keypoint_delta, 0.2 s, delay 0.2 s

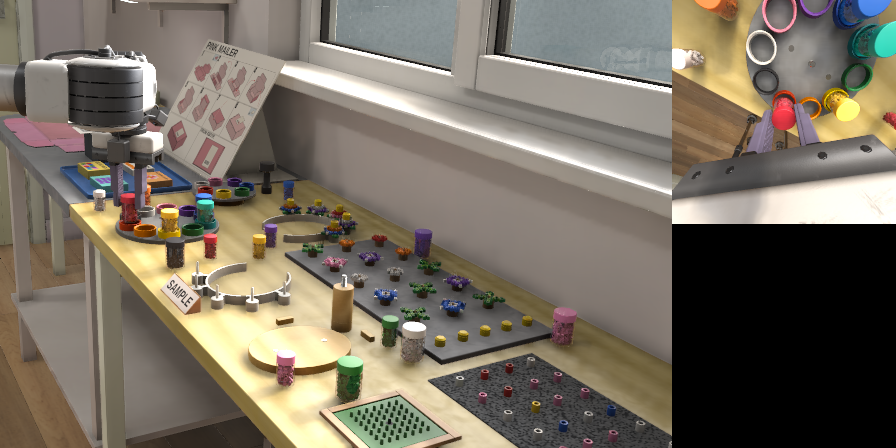R -340 428 1407, 0 100 0, 97 0 -22, 29. Base. Camera 488, 2 31 95, 100 -5 0

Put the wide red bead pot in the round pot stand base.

R500513500506500499496500501
